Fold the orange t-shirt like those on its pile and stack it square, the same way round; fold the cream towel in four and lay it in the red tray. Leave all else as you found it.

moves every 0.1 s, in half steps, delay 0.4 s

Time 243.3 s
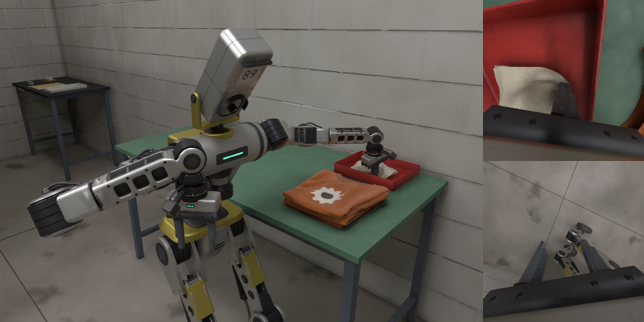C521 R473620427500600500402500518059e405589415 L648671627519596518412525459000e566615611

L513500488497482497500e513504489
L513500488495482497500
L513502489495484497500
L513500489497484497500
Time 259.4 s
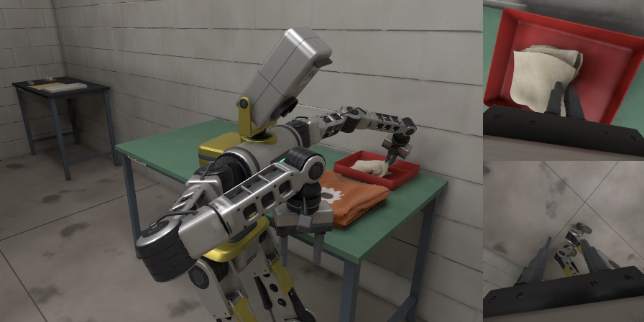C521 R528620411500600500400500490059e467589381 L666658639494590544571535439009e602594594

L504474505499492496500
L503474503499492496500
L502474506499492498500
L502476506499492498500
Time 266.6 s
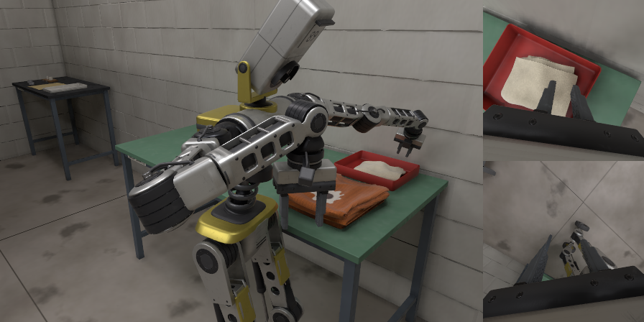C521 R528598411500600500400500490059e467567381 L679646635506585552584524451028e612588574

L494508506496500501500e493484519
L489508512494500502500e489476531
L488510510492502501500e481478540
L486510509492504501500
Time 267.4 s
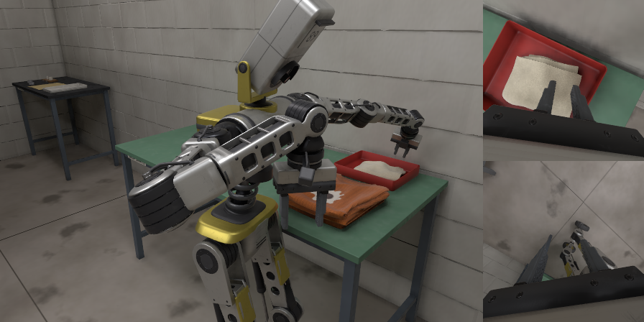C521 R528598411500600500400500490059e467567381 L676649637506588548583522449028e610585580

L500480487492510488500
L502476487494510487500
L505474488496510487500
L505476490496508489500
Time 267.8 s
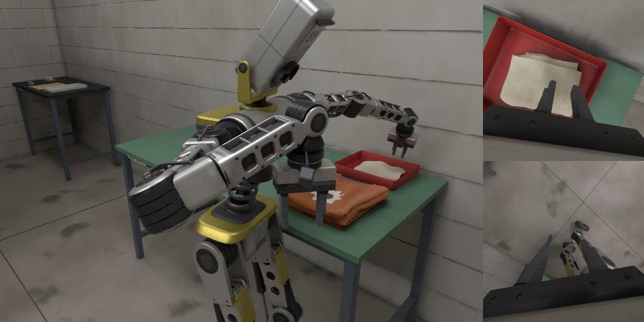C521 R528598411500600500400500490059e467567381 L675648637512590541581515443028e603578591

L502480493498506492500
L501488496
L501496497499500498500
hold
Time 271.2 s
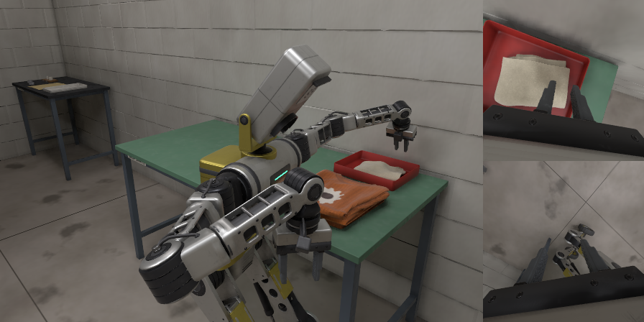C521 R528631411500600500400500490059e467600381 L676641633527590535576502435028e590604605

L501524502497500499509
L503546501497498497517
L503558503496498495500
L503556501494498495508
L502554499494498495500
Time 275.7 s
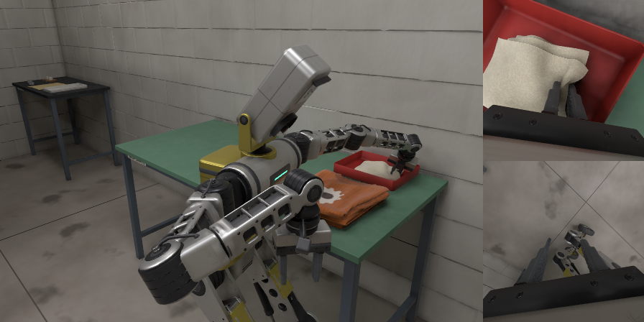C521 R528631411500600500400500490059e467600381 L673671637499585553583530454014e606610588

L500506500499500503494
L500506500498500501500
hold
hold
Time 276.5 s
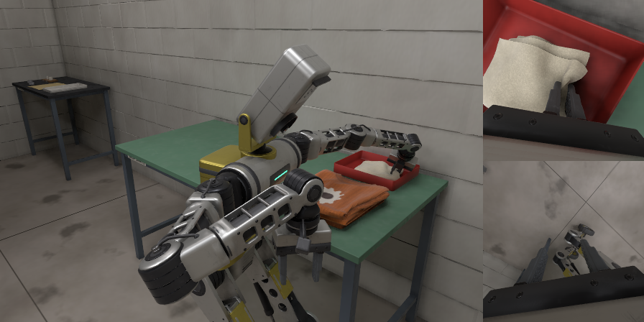C521 R528631411500600500400500490059e467600381 L673671637498585553583530454011e606610589

L502466493
L501466496
L501466497
L503470497
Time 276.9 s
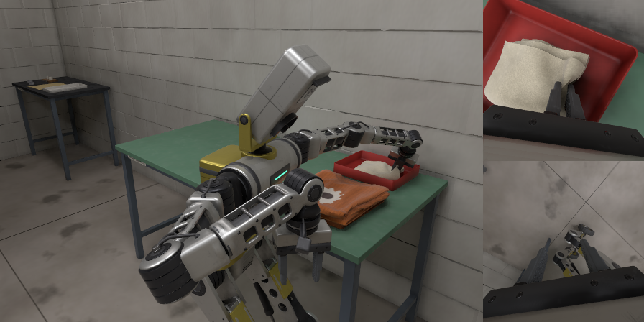C521 R528631411500600500400500490059e467600381 L673666636498585552583530454010e605608590

L503482497
hold
hold
L500500500
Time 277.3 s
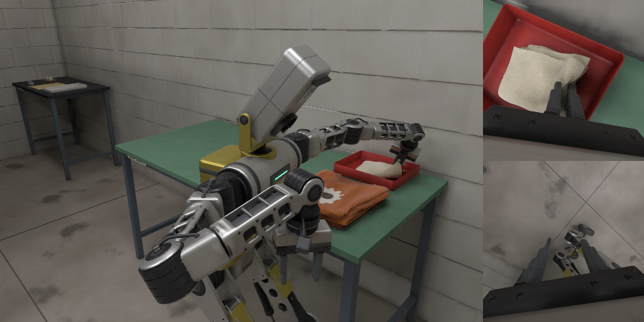C521 R528631411500600500400500490059e467600381 L673659635498585552583530454010e604605591

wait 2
L504492492
L510482486502502499500
L514478483503504501500
L514480483
L512482484501502502500
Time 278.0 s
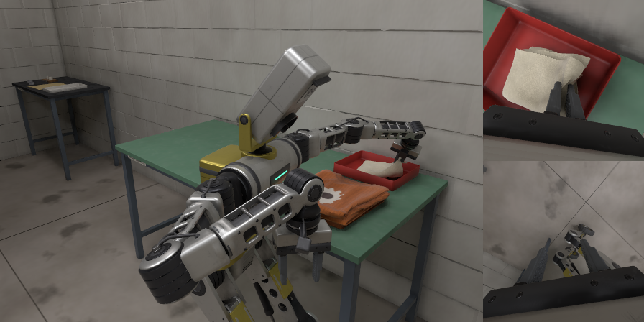C521 R528631411500600500400500490059e467600381 L674657635498585553583530454010e604605591

L513482481
L511480482502502499500
L513480481502504499500
L512482484503504501500
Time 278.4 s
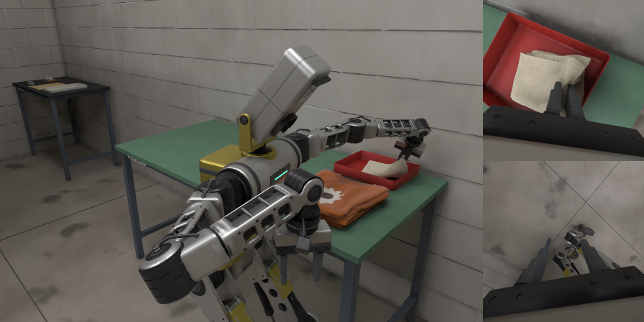C521 R528631411500600500400500490059e467600381 L677653631499585553582531453010e606604588

L511482482
L512480479502502499500
L509482482502504499500
L507490487
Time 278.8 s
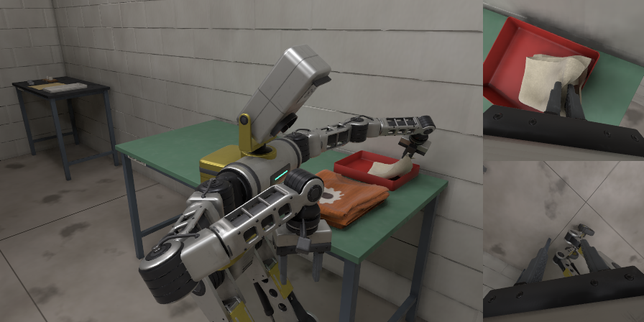C521 R528631411500600500400500490059e467600381 L679649627500584554581532451010e608602586

hold
hold
L500500500
hold
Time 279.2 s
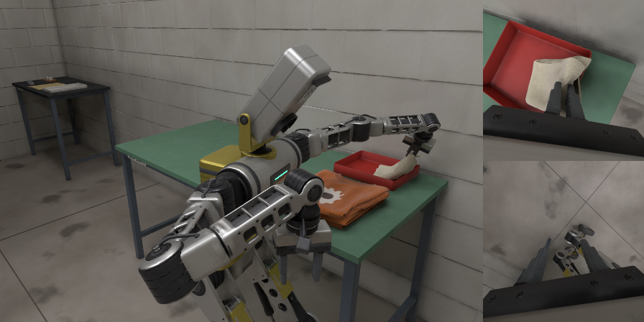C521 R528631411500600500400500490059e467600381 L681645623501583555580533450010e609601584

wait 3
L497512503499498498500
L495524506
L496530508497496499500
L496530508497496499500
L498528507497496497500
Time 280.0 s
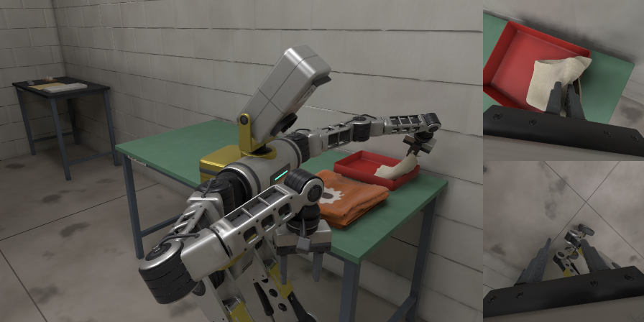C521 R528631411500600500400500490059e467600381 L681645623501583555580532450010e609601583

L497528509497498497500
L497528509497498497500
L501526508497496497510
L501518504
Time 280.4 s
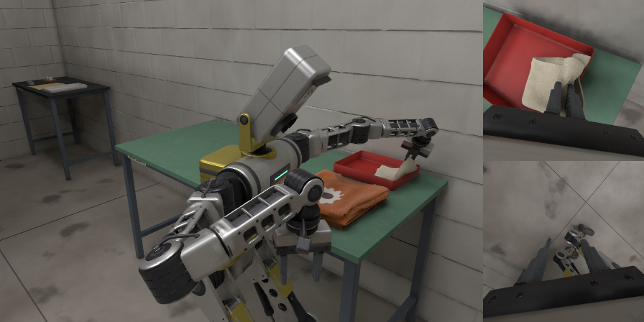C521 R528631411500600500400500490059e467600381 L680651624501584554582531452010e609603584

hold
L498500501
L498498501500500500516
L500498500499502498500
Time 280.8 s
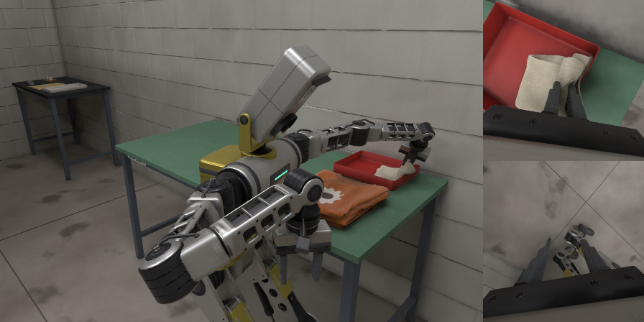C521 R528631411500600500400500490059e467600381 L680657626501585552584528453020e608605585

L500496500499502496504
L501486497
L504472492500500500504
L503462491497502499500
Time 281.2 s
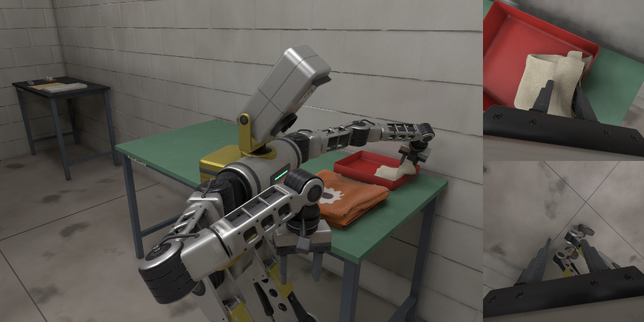C521 R528631411500600500400500490059e467600381 L680657626501585552584528453036e609605585

L498456492494504494504
L487454500490506488500
L477456507484508484500
L466464517479506479500
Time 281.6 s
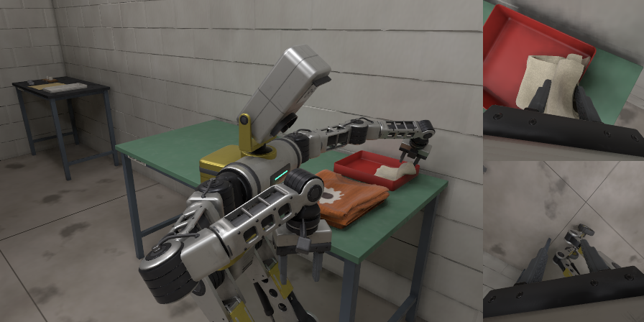C521 R528631411500600500400500490059e467600381 L681653625503586552584526452044e607604586

L456474527476506478500
L448488533474504479500
L448496535477504480503
L467500523486502488500
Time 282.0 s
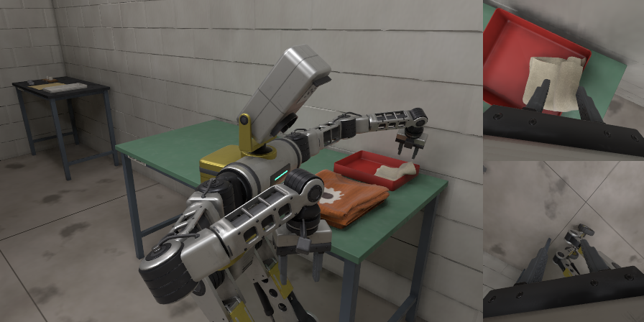C521 R528631411500600500400500490059e467600381 L677643626514589543583513446048e600602596

L490500507
hold
L500502500500500500500
hold
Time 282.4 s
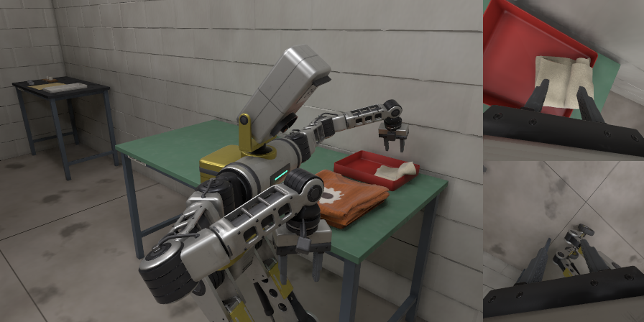C521 R528631411500600500400500490059e467600381 L667641633529592527582491443051e582606610

hold
hold
L485514513494500502500e492512502
L470530524489500504497
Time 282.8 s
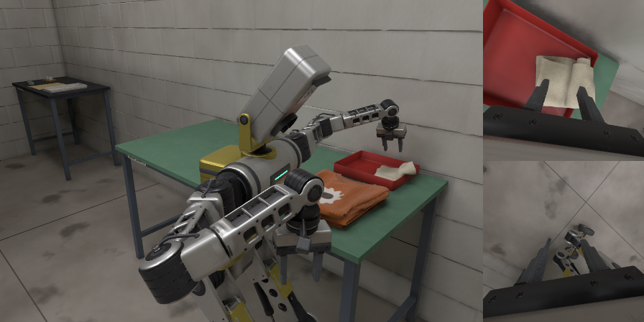C521 R528631411500600500400500490059e467600381 L666641633530592526582490443051e580607611

L467540527485498505500
L469540522487498504500
L474540519487500504500
L478542517486500502500
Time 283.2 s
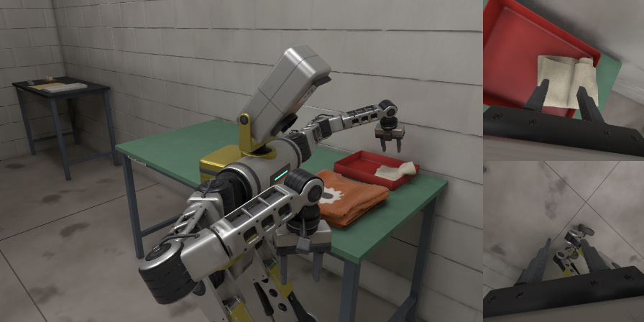C521 R528631411500600500400500490059e467600381 L664643635529593523582489443049e579608612

L483542512486498502500
L486542509487498504500
L491544505487500506500
L496546501487500506500
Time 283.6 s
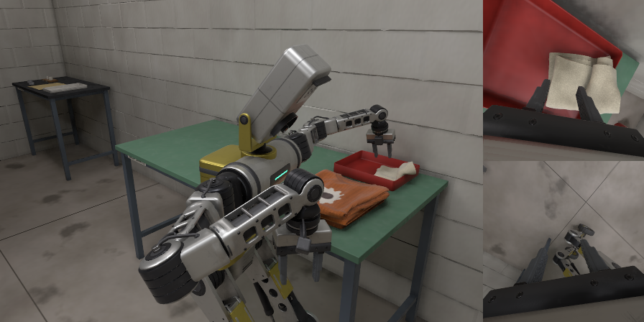C521 R528631411500600500400500490059e467600381 L658652639526596514582485445048e575610614

L497548499489500506500
L499548498493500504500
L500538500497500503500
L500526500
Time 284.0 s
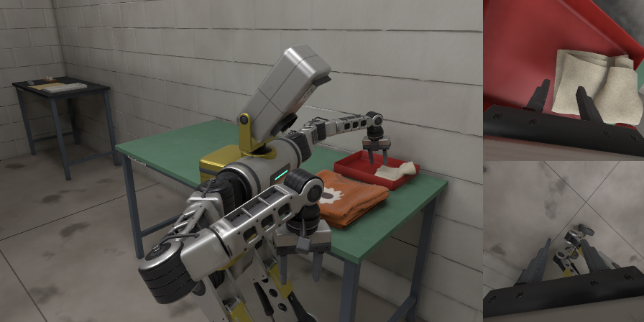C521 R528631411500600500400500490059e467600381 L656661641523597504583483448048e575611613

L500518500
L498514501
L500510500
hold
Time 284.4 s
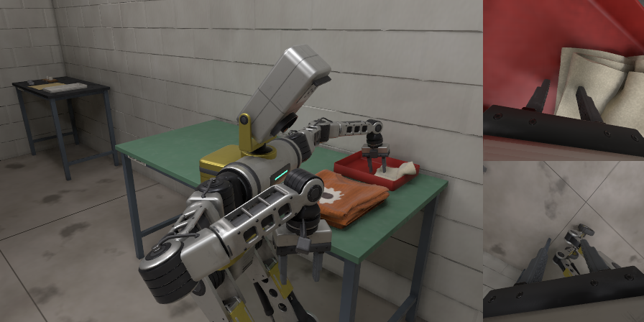C521 R528631411500600500400500490059e467600381 L656670641520598500584483448048e579611612

hold
L500506500497500499495
L502506499496500495491
L502506499496500495500
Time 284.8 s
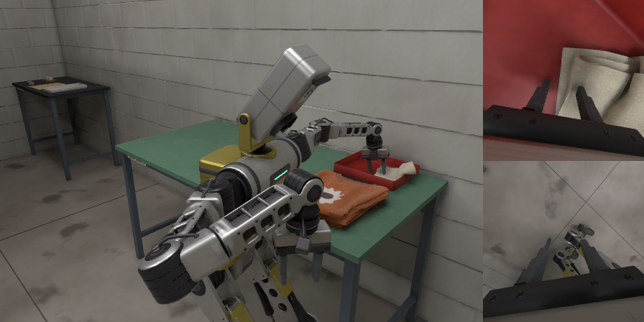C521 R528631411500600500400500490059e467600381 L656672641520598500584483448048e579611612

L502506499496500495496
L504506499
L502506499499502496495
L504506499497502497500
L504506499496500495496
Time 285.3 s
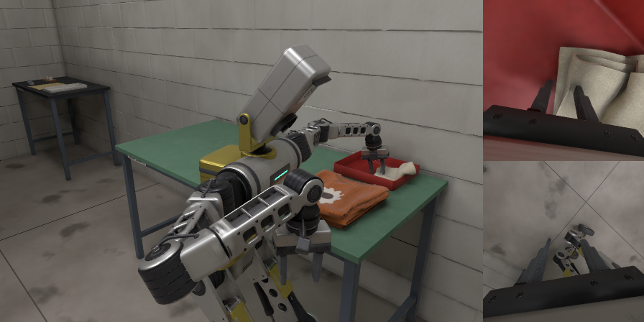C521 R528631411500600500400500490059e467600381 L656672640524597497583478449039e578611612

L504506499496500495500
L504506499496500495496
L503506497496502493500
L503506497496502493495
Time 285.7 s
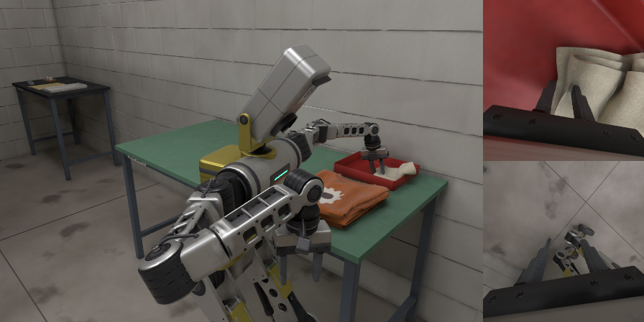C521 R528631411500600500400500490059e467600381 L657672640527596495582474449030e577612613

L503506497495502491500
L504506499494500489496e487520504
L504506499494500489500
L504506499494502489496
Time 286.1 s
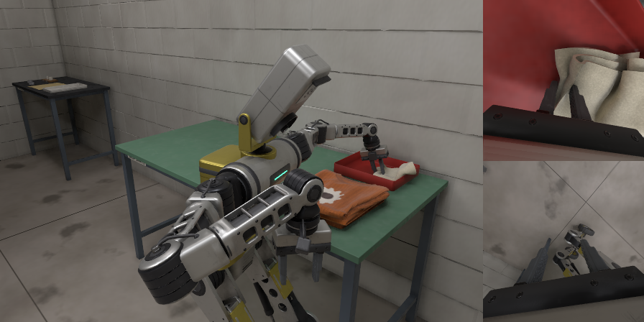C521 R528631411500600500400500490059e467600381 L658672639532594492580468449023e575613613

L503504497
hold
L502506499
L502506499498500501493
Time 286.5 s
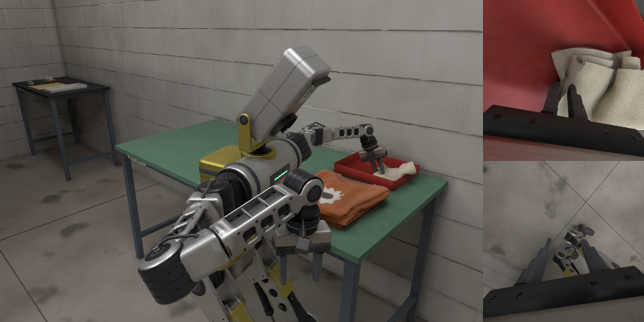C521 R528631411500600500400500490059e467600381 L658672639539591488577460450016e572616614

L500506500498500501493
L500506500501500502495
L500506500501500502495
L500506500501500502495
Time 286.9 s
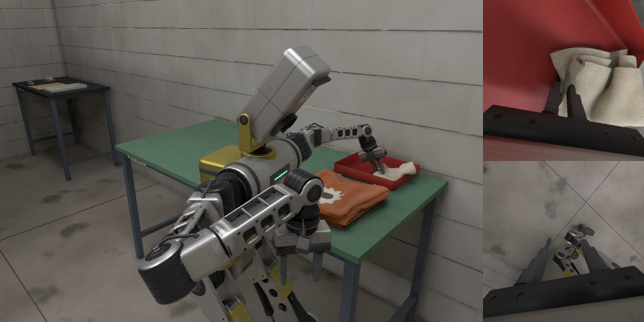C521 R528631411500600500400500490059e467600381 L659672639542590486575457450013e572617614

hold
hold
hold
hold
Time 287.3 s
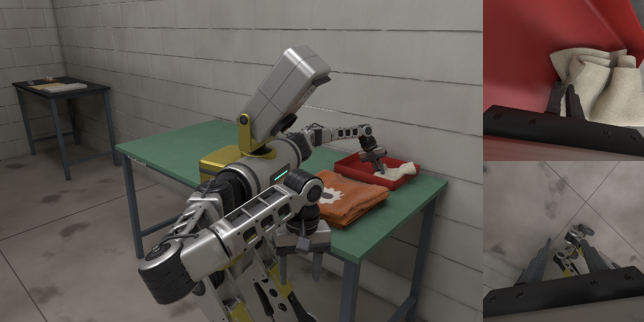C521 R528631411500600500400500490059e467600381 L659672639542590486575457451010e572617614

L498494501
L496482501
L494476502500500500500
L495472504
L497472503500502500500
L497472503500504500500
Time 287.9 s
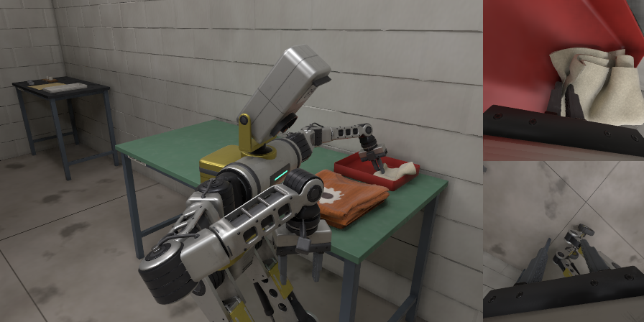C521 R528631411500600500400500490059e467600381 L659670639542590486575457450008e572617614

L497472503501504497500
L497470503501504497500
L497472503502504499500
L497474505502504499500
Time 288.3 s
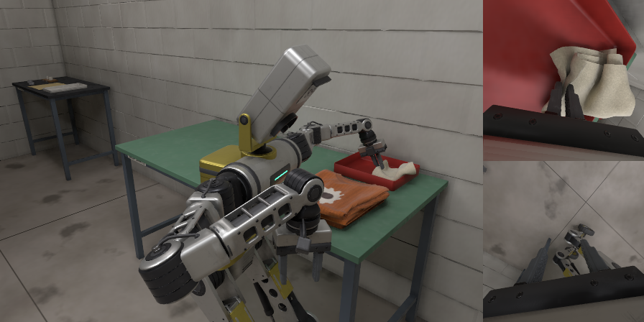C521 R528631411500600500400500490059e467600381 L658665639541590486575457449008e571615615

L499484503
L501494502499502498500
L500500500
hold
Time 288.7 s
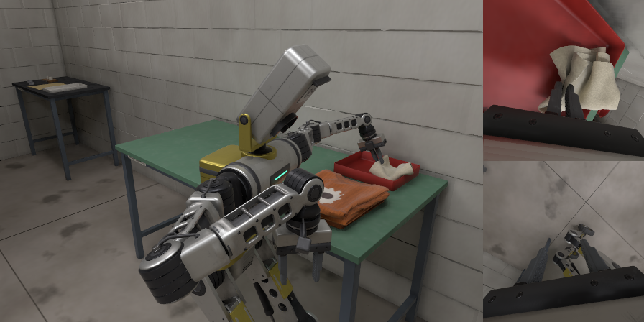C521 R528631411500600500400500490059e467600381 L657659640542590486573458447008e570614615

hold
hold
hold
hold
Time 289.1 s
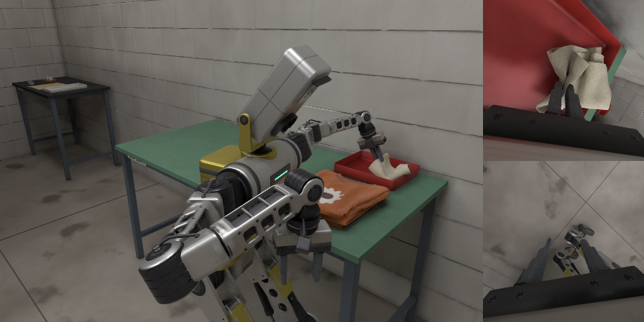C521 R528631411500600500400500490059e467600381 L657657640542590485572457446008e570614615

L501484502502504499500
L501470502503508497500
L501464504503508497500
L499464504503508497500
L501464504505508496500
L499466504506508498500
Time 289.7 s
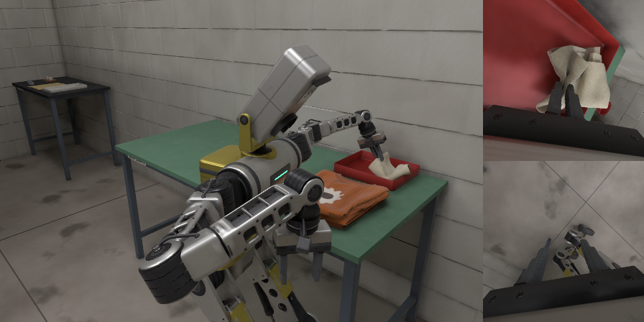C521 R528631411500600500400500490059e467600381 L657655641542589485571457445008e570613615

L500466506506510498500
L500466506506510498500
L498466507506510500500
L499466509506508500500
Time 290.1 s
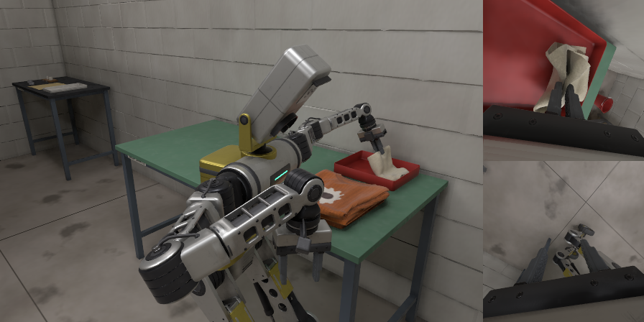C521 R528631411500600500400500490059e467600381 L657647642543589486567458440008e571612615

L501466508506508500500
L499468509508508499500
L499480504506506500500
hold
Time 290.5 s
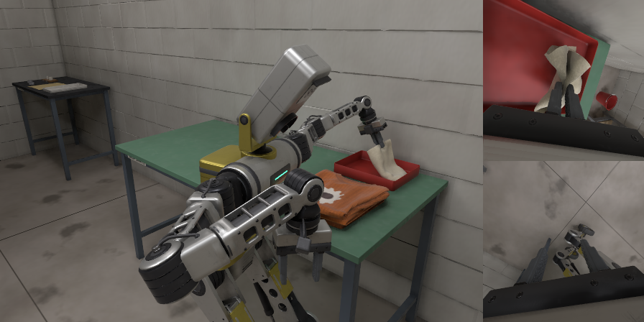C521 R528631411500600500400500490059e467600381 L657640643542589486563460433008e573609614

hold
hold
hold
hold
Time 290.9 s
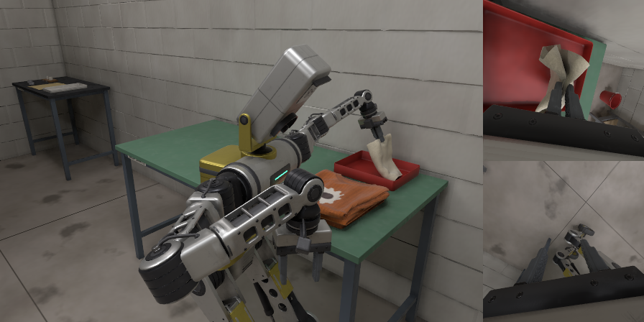C521 R528631411500600500400500490059e467600381 L657635644542590488560463429008e576607613

L500500500500502500500
hold
hold
hold
hold
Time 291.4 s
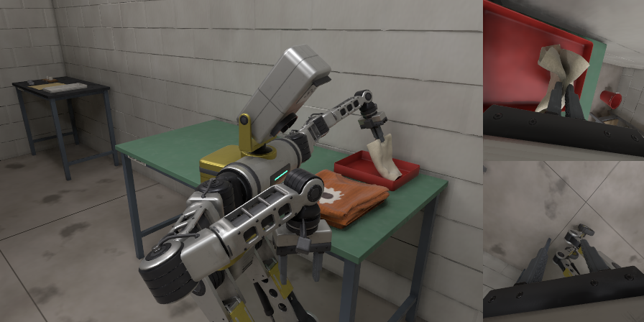C521 R528631411500600500400500490059e467600381 L657635644542590488560463429008e576607613

L504484499504502501500
L507472496507506502500
L510466493507506502500
L513470494507506502500
L514472491509506501500
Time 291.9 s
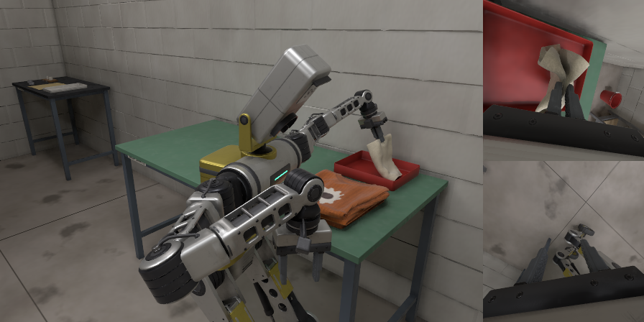C521 R528631411500600500400500490059e467600381 L657635644542590488560463429008e576607613

L515472489509506501500
L515472489507504502500
L515474489505504503500
L519476486505504503500
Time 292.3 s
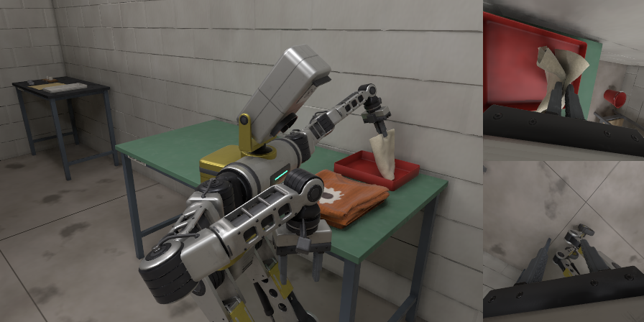C521 R528631411500600500400500490059e467600381 L659628643540591490557467425008e581604611

L520478483507504502500
L522478483507504502500
L520480483505504503500
L513488488
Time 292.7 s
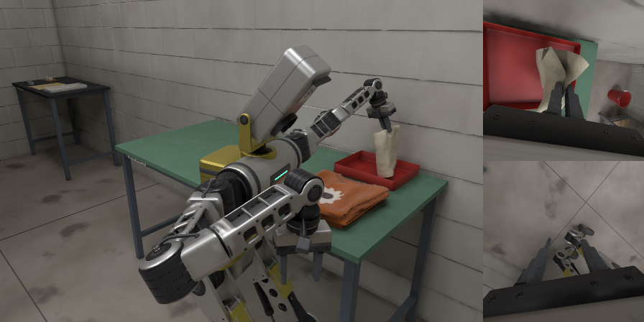C521 R528631411500600500400500490059e467600381 L662622641538592493556471422008e587602607

hold
L501500502502500499500
hold
hold
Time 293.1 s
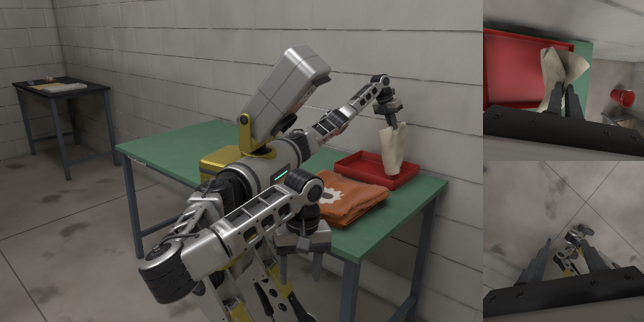C521 R528631411500600500400500490059e467600381 L667618637536593496554475420008e593599602

hold
L498500501
hold
hold
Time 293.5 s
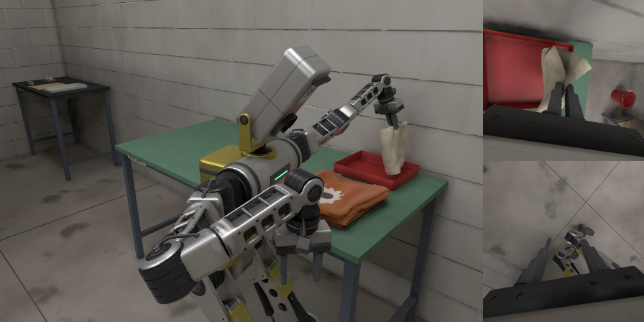C521 R528631411500600500400500490059e467600381 L667618637537593497554476420008e594598602

hold
hold
hold
hold
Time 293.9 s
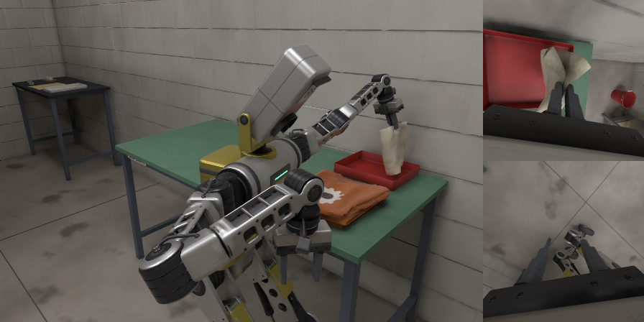C521 R528631411500600500400500490059e467600381 L667618637537593497555476420008e593599602

hold
hold
hold
hold
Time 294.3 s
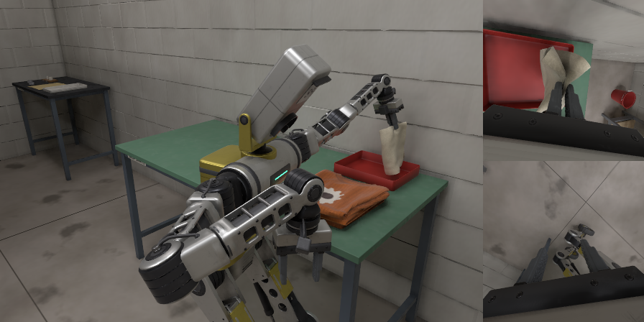C521 R528631411500600500400500490059e467600381 L667618637537593497555476420008e593599602

hold
hold
hold
hold
